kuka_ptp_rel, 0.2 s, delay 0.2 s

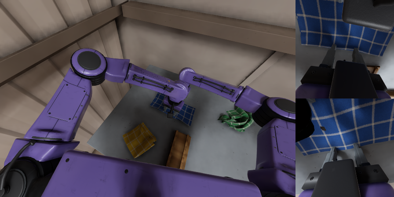R joints 86 33 81 87 -63 -94 -75, 537 -125 14, -2 1 -100, 38 92 0, 50. L joints 106 1 64 92 -54 -75 82, 424 -78 40, 3 -1 -100, -38 -92 0, 50. Torso joints 748. Base. Head 9 56. Camera 120 10 602, 55 8 -83, 15 -99 0

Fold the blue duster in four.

R: PTP_REL {A1 0.40, A2 0.09, A3 -0.02, A4 0.32, A5 0.38, A6 -0.28, A7 0.30}
L: PTP_REL {A1 0.19, A2 0.08, A3 -0.35, A4 0.84, A5 -1.14, A6 0.92, A7 0.62}
